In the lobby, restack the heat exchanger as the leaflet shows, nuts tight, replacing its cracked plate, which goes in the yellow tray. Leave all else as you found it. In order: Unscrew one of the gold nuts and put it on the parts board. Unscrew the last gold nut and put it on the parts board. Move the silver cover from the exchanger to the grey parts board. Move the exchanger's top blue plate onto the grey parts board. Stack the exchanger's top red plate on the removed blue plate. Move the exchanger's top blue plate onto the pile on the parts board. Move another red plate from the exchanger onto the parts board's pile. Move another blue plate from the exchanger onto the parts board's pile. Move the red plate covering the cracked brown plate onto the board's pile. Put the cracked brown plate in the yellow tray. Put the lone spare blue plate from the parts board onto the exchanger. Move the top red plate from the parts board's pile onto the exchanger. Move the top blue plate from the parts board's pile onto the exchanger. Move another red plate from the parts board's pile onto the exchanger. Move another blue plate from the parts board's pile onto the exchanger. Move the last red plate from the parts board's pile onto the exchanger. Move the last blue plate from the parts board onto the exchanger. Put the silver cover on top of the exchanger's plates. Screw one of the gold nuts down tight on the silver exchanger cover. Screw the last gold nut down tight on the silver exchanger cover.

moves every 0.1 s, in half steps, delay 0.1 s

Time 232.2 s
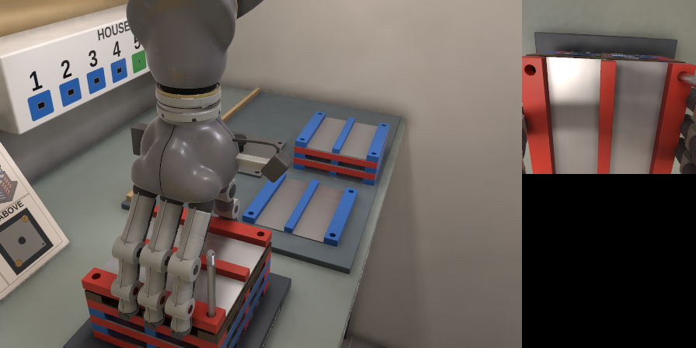C531 R486585351499600498464498407152t500405674i530583678m500584679r470584678e572468374

R498432496e523478488
R498430496e521478484
R498430496e521478484
R498434496e517482485
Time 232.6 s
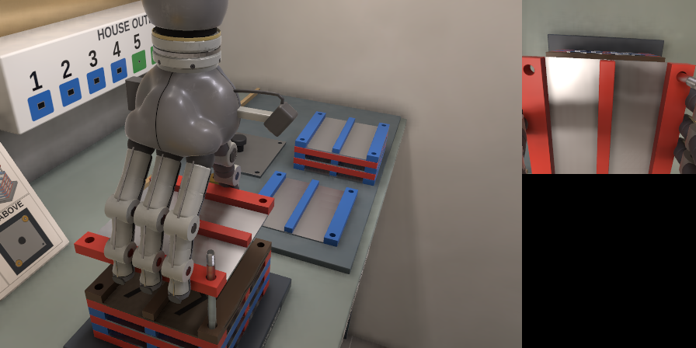C531 R486573351499600498465498407152t500404674i530583678m500583679r470583678e576464372

R498448496
R498466498
R498482500
hold
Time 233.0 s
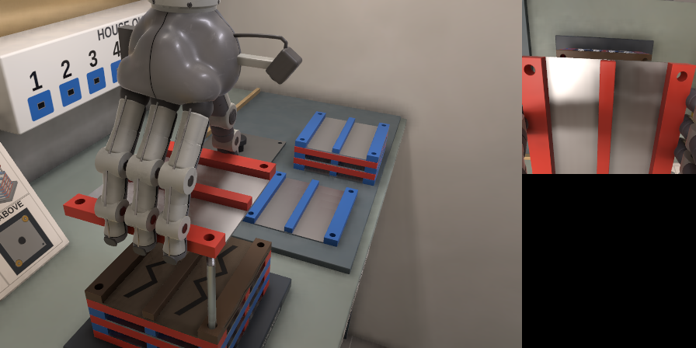C531 R486562350499600498465497406152t500405674i530584678m500584678r470584678e579461369

R500498500
hold
R502498502
R507498511
